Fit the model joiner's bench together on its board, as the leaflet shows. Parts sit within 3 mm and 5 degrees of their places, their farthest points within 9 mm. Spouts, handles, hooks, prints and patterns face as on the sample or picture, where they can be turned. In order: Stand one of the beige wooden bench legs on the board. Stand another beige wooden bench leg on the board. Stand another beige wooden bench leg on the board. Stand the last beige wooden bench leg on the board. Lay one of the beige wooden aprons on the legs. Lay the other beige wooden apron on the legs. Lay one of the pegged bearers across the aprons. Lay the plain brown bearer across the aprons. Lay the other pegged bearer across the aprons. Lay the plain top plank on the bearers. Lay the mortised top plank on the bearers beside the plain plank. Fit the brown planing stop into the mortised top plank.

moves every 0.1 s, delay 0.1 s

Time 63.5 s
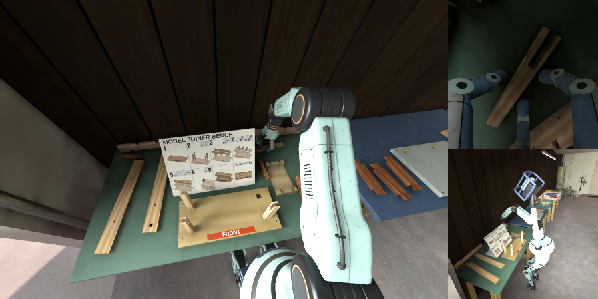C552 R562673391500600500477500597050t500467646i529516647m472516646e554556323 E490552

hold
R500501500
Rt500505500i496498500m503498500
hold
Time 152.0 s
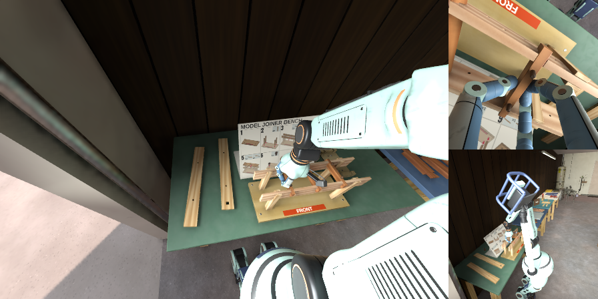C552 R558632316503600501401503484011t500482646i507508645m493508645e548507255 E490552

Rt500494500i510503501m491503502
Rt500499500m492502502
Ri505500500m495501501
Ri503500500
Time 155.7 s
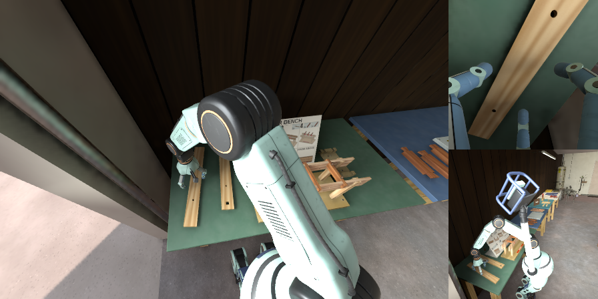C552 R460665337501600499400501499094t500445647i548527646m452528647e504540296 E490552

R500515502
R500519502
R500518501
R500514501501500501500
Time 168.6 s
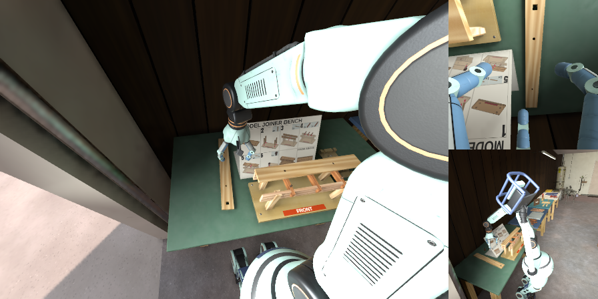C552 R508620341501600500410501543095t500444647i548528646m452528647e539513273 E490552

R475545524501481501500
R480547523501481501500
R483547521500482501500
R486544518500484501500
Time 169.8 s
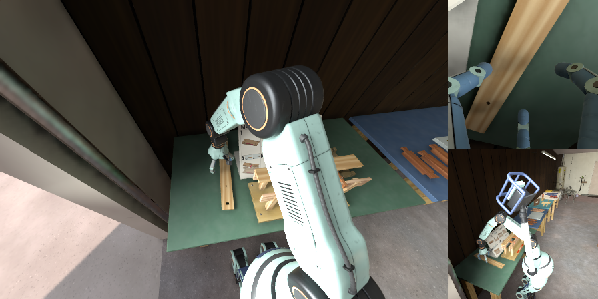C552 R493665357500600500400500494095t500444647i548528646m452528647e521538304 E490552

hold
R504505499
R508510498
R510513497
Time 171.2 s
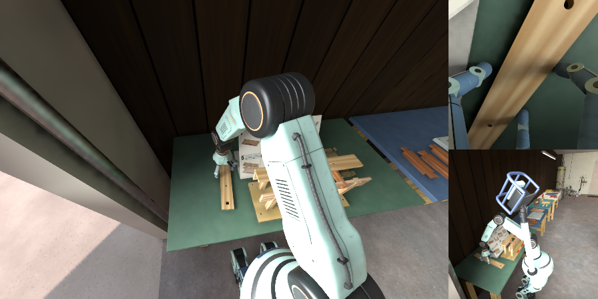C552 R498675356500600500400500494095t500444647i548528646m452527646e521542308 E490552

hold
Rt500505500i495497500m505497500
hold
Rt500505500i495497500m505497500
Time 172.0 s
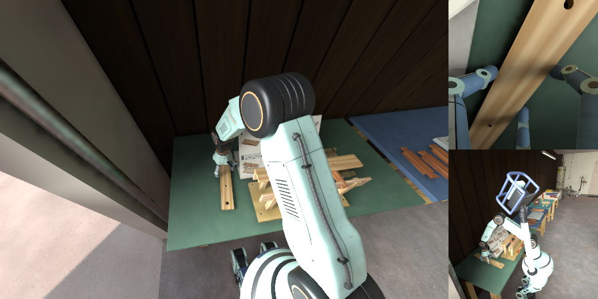C552 R498674356500600500400500494079t500453647i541524647m458524646e521542308 E490552

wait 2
Rt500503500i496498500m503498500
Rt500507499i492496499m507496499
hold
Rt500507499i492495499m508495499
Rt500507499
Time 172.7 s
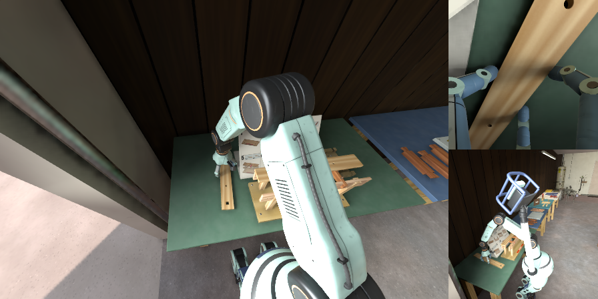C552 R498674356500600500400500494074t500454646i538523646m462523646e521542308 E490552

Ri495495500
hold
R498497501
R495489503
R492479506501500500500
R491471506
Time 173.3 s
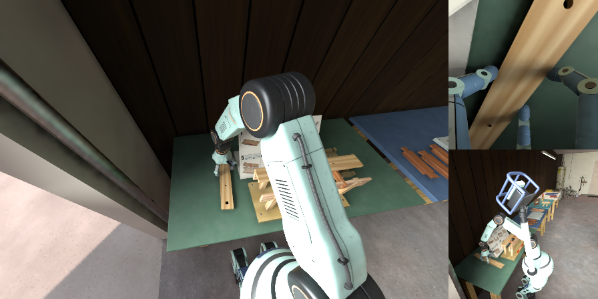C552 R497673356500600500400500494073t500454646i537523646m464523646e521541308 E490552

R492464504
R495456503
R498450502
R499447500
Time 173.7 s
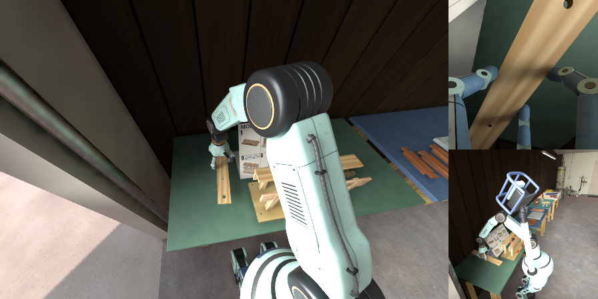C552 R494657358500600501400500494072t500454646i537522646m464523646e523534302 E490552

R500446500
R500446500
R500447500
R500449500
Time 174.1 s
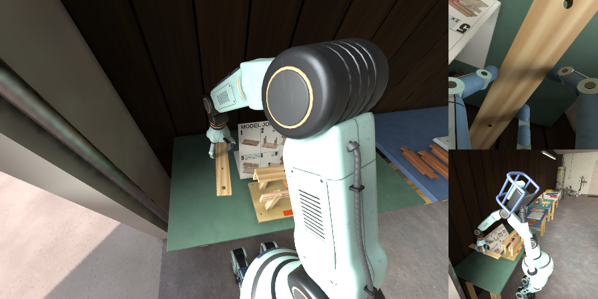C552 R494631358500600501400500494072t500454646i537522646m464523646e529523290 E490552

R501453500499502500500
R501460500499506500500
R507466498500511500500
R518468494500515500500
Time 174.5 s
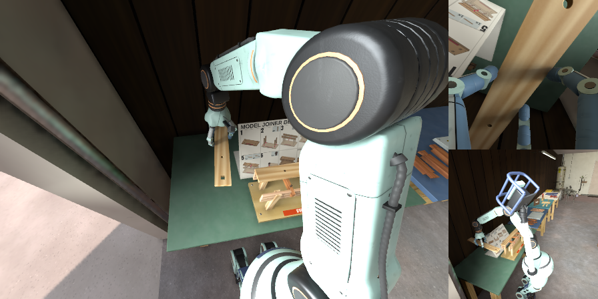C552 R494614358500600500400500498072t500454646i537522646m464523646e531520286 E490552

R530473489499517499500
R538482483499518499500
R543491480500519500500
R544495479500519500500i496496499m503494499
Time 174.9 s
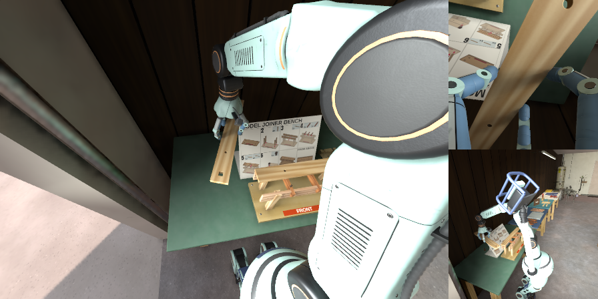C552 R506602353500600500403500523072t500454646i537522646m464523646e538514277 E490552

R545497478499519499500
R544500479499518499500
R545503479499518499500
R545505479500519499500
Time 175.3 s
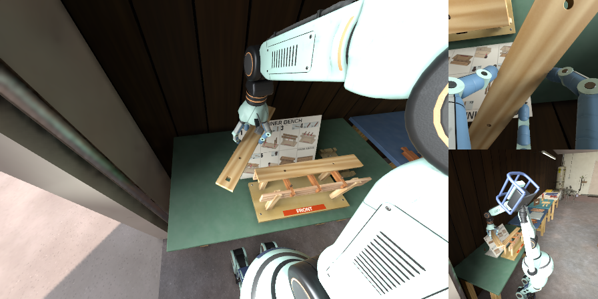C552 R525601344500600500413500549072t500453646i536523646m464522646e545509264 E490552

R544506479500519499500
R544507479499518499500
R544509480499518499500
R544510480499518499500i497495499
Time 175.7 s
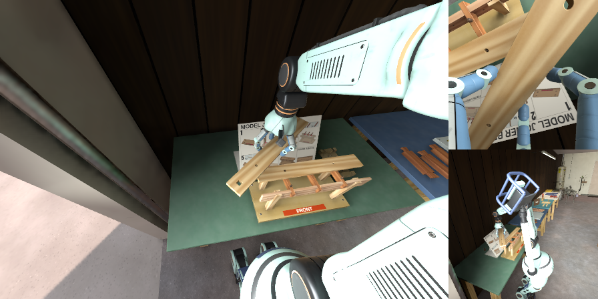C552 R547604333500600499433500574072t500453646i536523646m463522646e548507253 E490552

R544510481500518499500
R543510481500518499500
R543511481500518499500
R543511481499518499500
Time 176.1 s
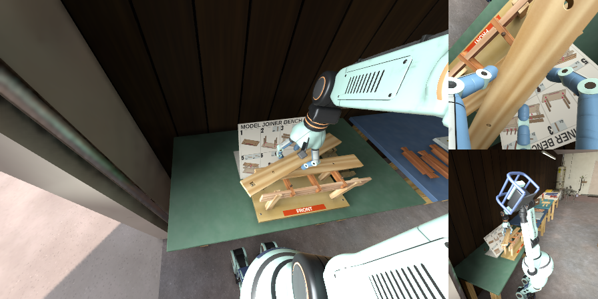C552 R564608326500600500452500588072t500453646i536523646m463522646e548506250 E490552

R540511482499517498500
R535512485499515498500
R528513488500512499500i498494499m504496499
R519515492500508499500
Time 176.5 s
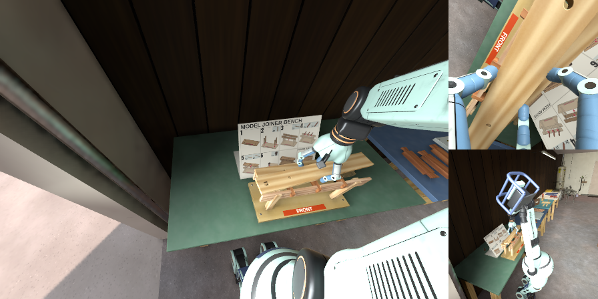C552 R581614318500600499476501597072t500453646i536522646m463522646e547506251 E490552

R511516496499504499500
R504516499
R501511500
R500505500
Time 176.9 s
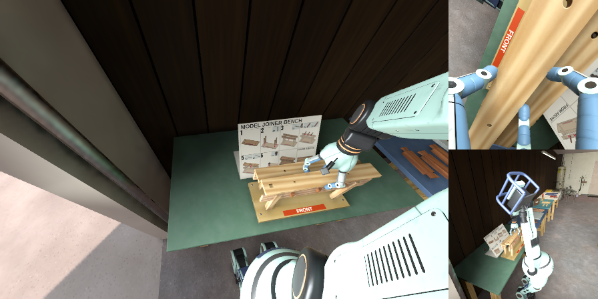C552 R586620315500600499484502599072t500453646i537522646m464522646e549507255 E490552

hold
Rm502495500
hold
R499500500501500500500
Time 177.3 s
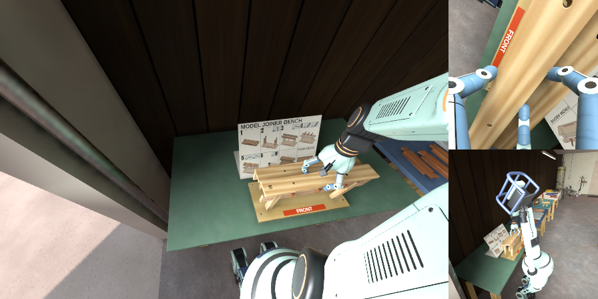C552 R586622315501600498484502599072t500453646i537522646m464522646e550507256 E490552

R499501500502501501500
R500501500
R500502500
R500502500
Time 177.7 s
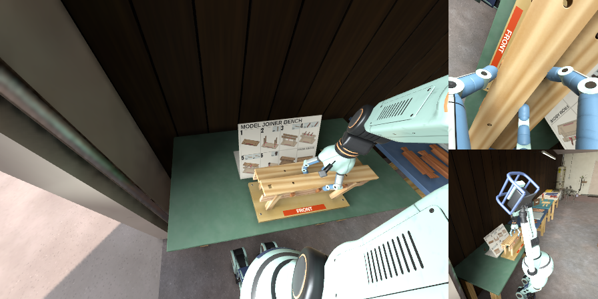C552 R586622315500600500485500599072t500453646i537522646m464522646e550507256 E490552

R500502500
R500502500
R500502500
R500501500501500500500
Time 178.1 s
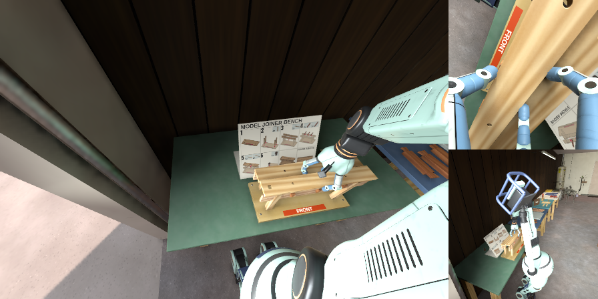C552 R586623315500600500485500599072t500453646i537522646m464522646e550507257 E490552

R500502499503500500500
R500502499504500501500
R500502499505500501500
R500502499505500501500
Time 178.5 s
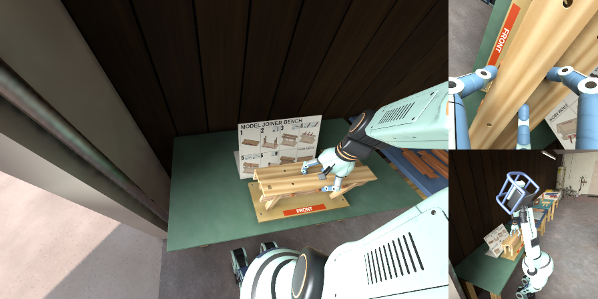C552 R586624315499600505485494599072t500453646i537521646m464522646e549507255 E490552

R500502499505500501500
R500502499505500501500
R500502499505500501500
R500502499503500501500
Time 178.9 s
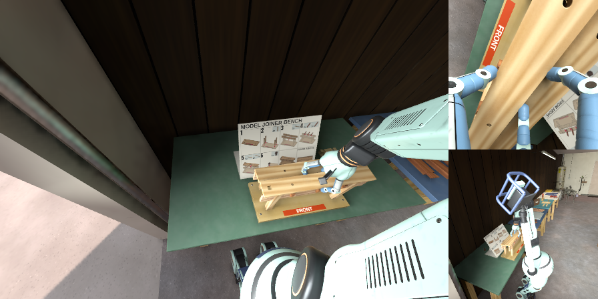C552 R586624315498599514485486598072t500453646i537521646m464522646e548506252 E490552

hold
Ri497496500m502494499
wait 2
R500501500500500500500t500504500i499498500m501497500
R500499500t500499500i501500500m500500501
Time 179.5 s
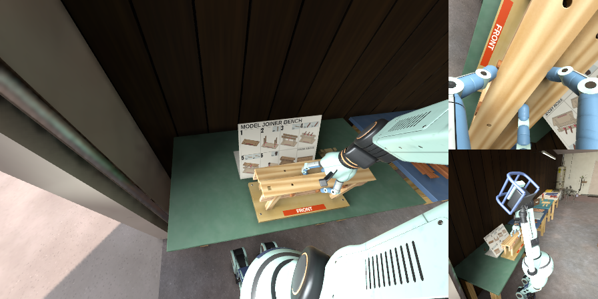C552 R586624315498599516485484597072t500453646i537522646m464522646e547506252 E490552

R500495500t500498500i502501500m498501500
R500491499499500500500t500496500i504502500m496502500
R501490493495500499500t500495500i507504500m492504500
R502492487491500499500t500497500
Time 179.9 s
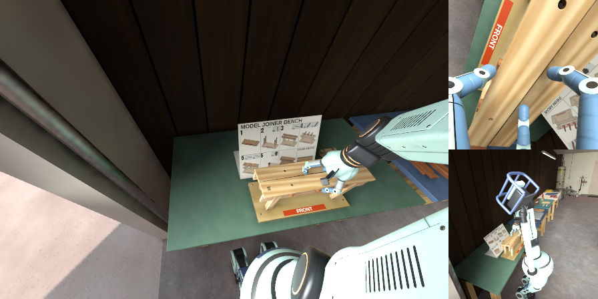C552 R586622314498599515485485598078t500450647i539523646m461523646e546506250 E490552

R502498485490500499500t500499500
R502503486491499499500t500501500
R501507492494499499500m499500500
R500508498497500499500
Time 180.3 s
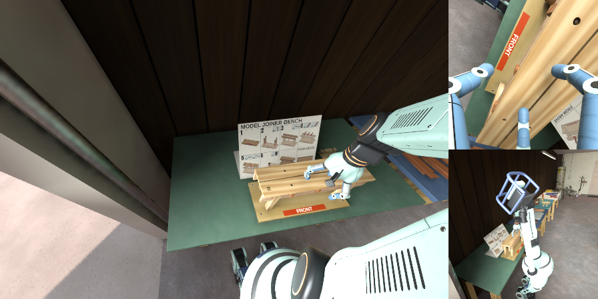C552 R587621308499600502484498599087t500447647i544526646m456526647e546506250 E490552

R500507500
R500506500499500500500
R500505499
R500506499i501500501
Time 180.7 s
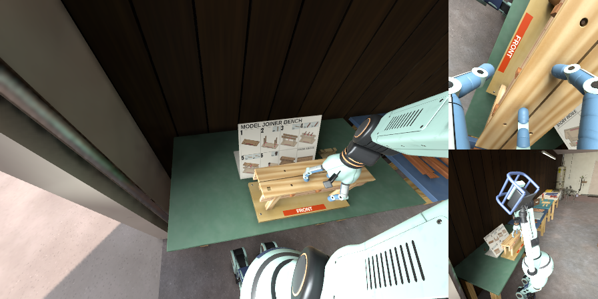C552 R587624308500600500484500599087t500448647i544526646m456526646e548506252 E490552

hold
hold
R500494500499500500500m499500501
R498483502500500500500t500506500i495496501m505497501
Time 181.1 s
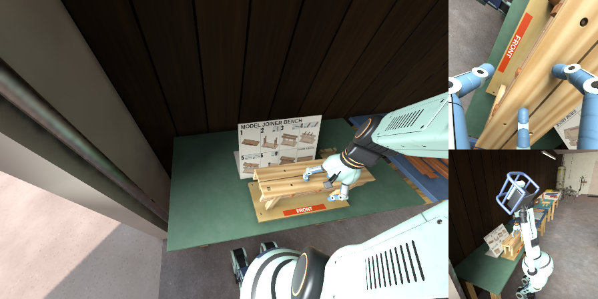C552 R587623308500600501484499599087t500448647i544526646m455526646e547506252 E490552

R493478509501497499500t500512500i490494500m510494500
R486480517500493497500t500512500i490494500m510494500
R479483527500489495500t500512500i489494500m510494500
R473484534500486494500t500512500i489494500m510494500
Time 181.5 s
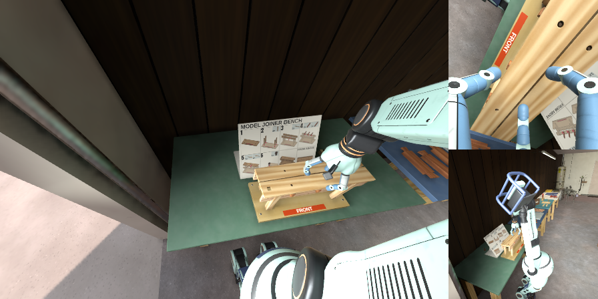C552 R583615313504600501477500597067t500459647i536521647m464521647e545506248 E490552

R469485538500485493500t500512500i489494500m511494500
R467486541500484492500t500512500i489494500m511494500
R467487541500484492500t500502499i498499499m502499499
R467486541499484492500t500505499i493496498m506496498
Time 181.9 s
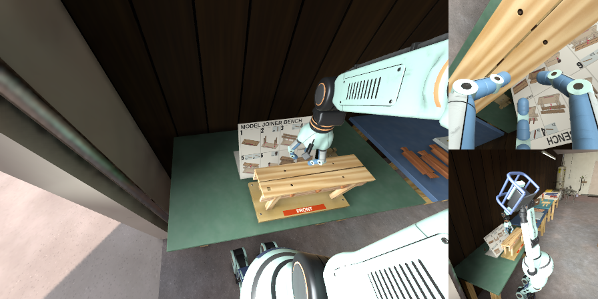C552 R570608330515599502455505589040t500473647i524514647m475514647e548506251 E490552

R468486541498484491500t500501500i498499500m502499500
R468488542498484491500t500506499i494497499m506497499
R469489544498484491500t500505498i494497498m506497498
R470489545497484490500t500501500i499500500m501500500
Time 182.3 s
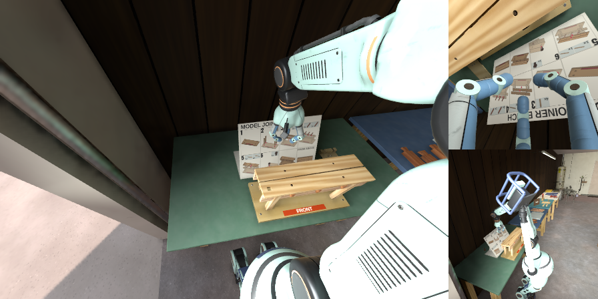C552 R555602351529595504435517574029t500477645i519511645m480512645e546510268 E490552

R472491545496485490500t500502500i497498499m503498499
R474492546496485490500t500498501i501500501m499501501
R477495547496485490500t500503499i496497499m504498499
R479498550495485489500t500500501i501500501m499500501
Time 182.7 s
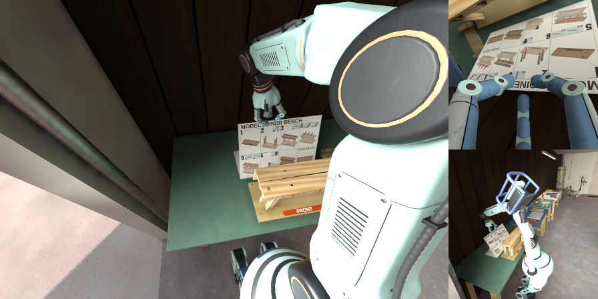C552 R545598369541591506425530558027t500478646i518510645m481511645e541516281 E490552

R480505549495486489500t500503499i496498499m503498499
R479514546494486489500t500498502i504502502m497501502
R477524539494486489500t500498501
R474533532493486489500
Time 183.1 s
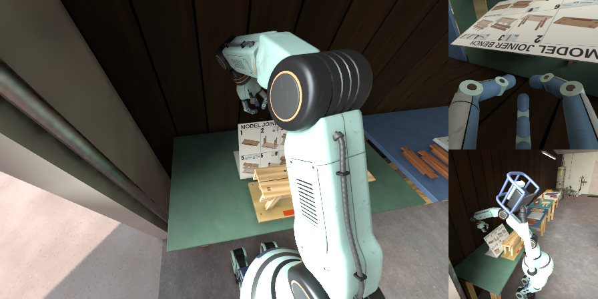C552 R536602389554584507421548538025t500479646i517510646m482510646e531531301 E490552

R474538523493487489500
R473544517492487489500i501501500
R473545512492487489500
R474546509492488488500
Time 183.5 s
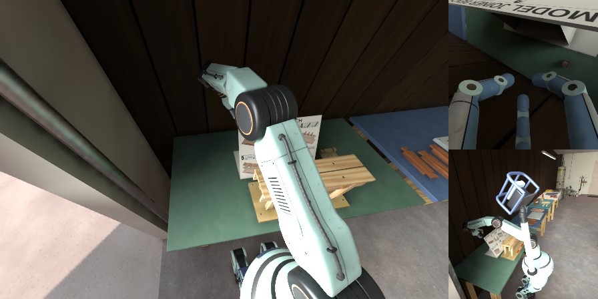C552 R523621399567574509426566512030t500477647i520511647m480511647e517556316 E490552

R476545507492489488500
R479543506492490490500
R483540504493492492500
R489536503495495494500
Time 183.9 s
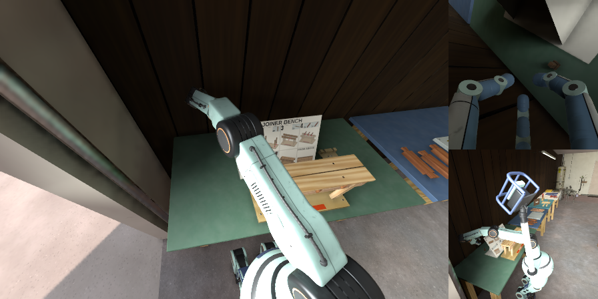C552 R515637402575565511435576495030t500477647i520512647m480511647e509574320 E490552

R494538502497497496500
R498540501
R503537500
R507530498
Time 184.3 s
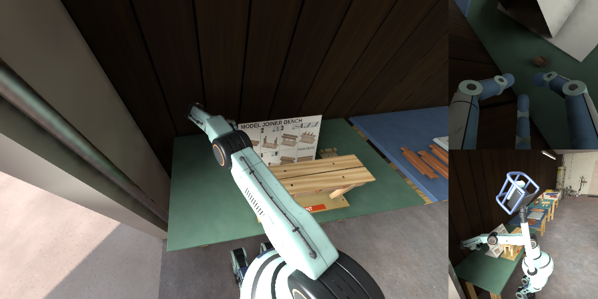C552 R513656402578561511439579490030t500477647i520512647m480511647e505594322 E490552

R511521497
R512514497500500501500
R508506498
R503501499
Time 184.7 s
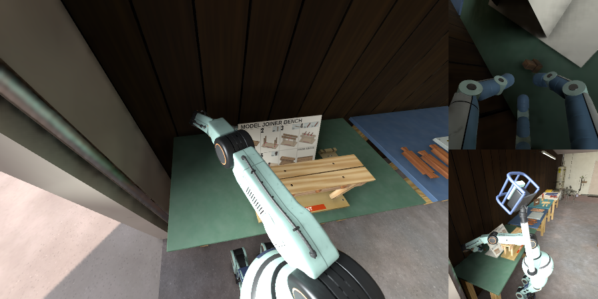C552 R517663401578562511439579490030t500477647i520512647m480511647e506592323 E490552

hold
R500500500
R501501500
R503503502
R506506504500501500500
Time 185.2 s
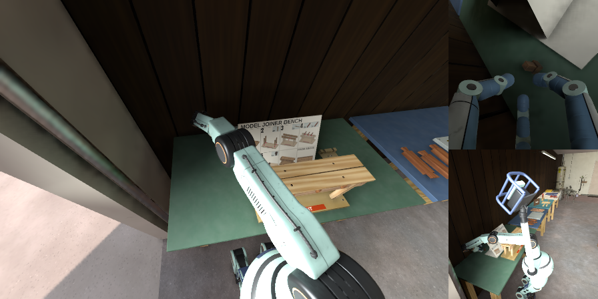C552 R518663401578562511439578490030t500477647i520512647m480511647e507591323 E490552

R509509505
R512509505500501499500
R512505504
R510502501
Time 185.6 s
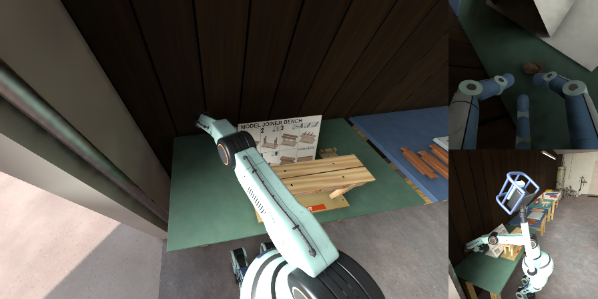C552 R522666403578562510439579491030t500477647i520512647m480511647e509595324 E490552

R508499500
R508498500
R507498501
R507498501
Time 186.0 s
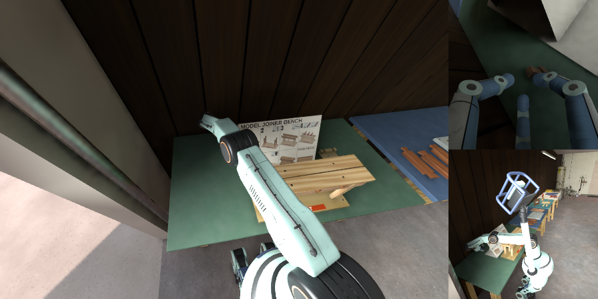C552 R526666403578561510439579491030t500477647i520512647m480511647e511592325 E490552

R507499500
R507499500
R507500500
R506500500
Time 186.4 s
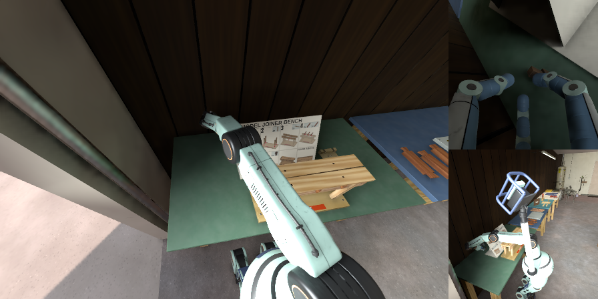C552 R529666404578561510439579491030t500477647i520512647m480511647e513589325 E490552

R505501500
R504501500
R503501500
hold
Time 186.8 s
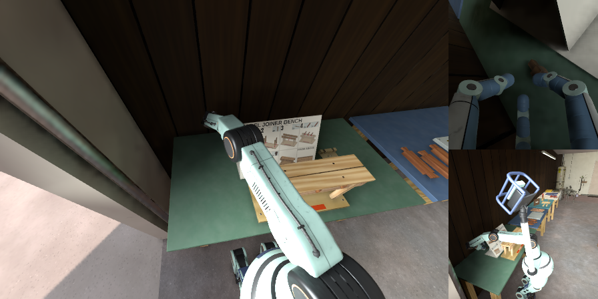C552 R531666404578561510439579491030t500477647i520512647m480511647e513588326 E490552

hold
hold
R503501493500504502500
R506502487500507504500
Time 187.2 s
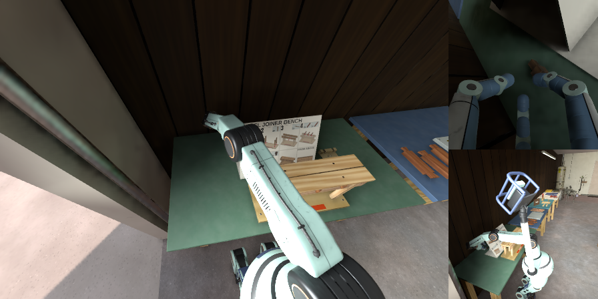C552 R532666403578562510439579491030t500477647i520512647m480511647e514587326 E490552

R509506489500506504500
R509511493499504503500
R507512497
R504509500
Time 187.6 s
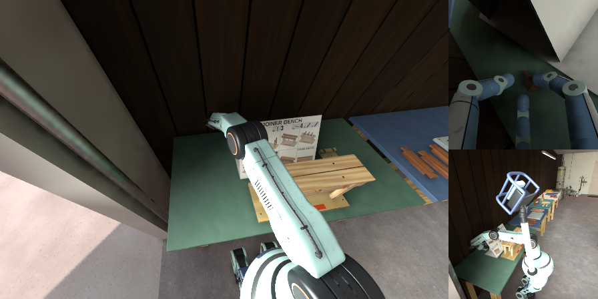C552 R535669399576565504435576496030t500477647i520512647m480511647e516585326 E490552

R502505500
hold
hold
Rt500505500i496497500m505498500
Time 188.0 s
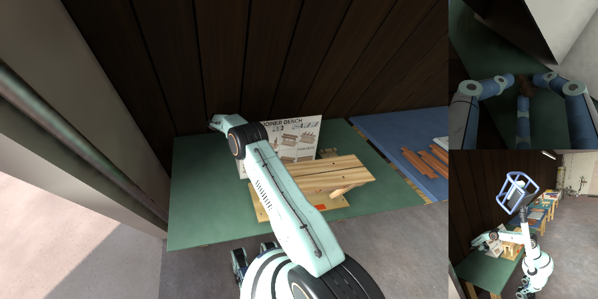C552 R536671399575566503435576496030t500477647i520512647m480511647e516587327 E490552

hold
Rt500505500i495497500m505497500
Rt500505500i495498500m505497500
Rt500505500i499500500m501499500
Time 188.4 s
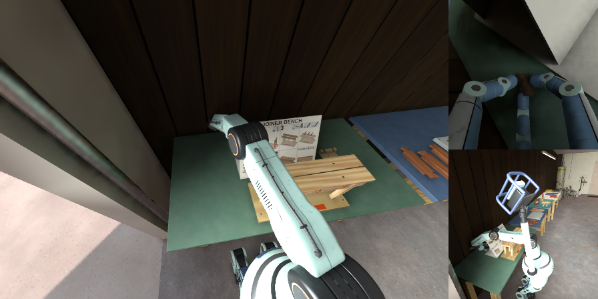C552 R536671399575566503435576496021t500483647i517509647m484509647e516587327 E490552

Rt500505500
Rt500505500
Rt500505500
Rt500505500
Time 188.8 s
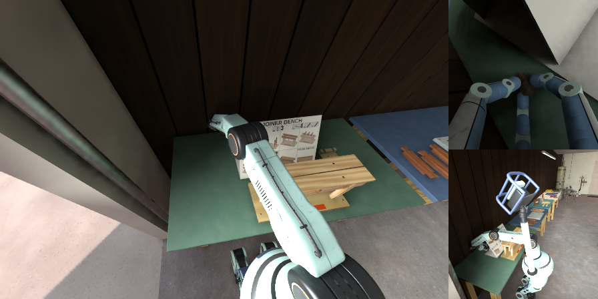C552 R536671399575566503435576496017t500489647i518509647m484509647e516587327 E490552

Rt500505500
Rt500506500
Rt500502498i494497497m506497497
Rt500504497i491495496m510495496
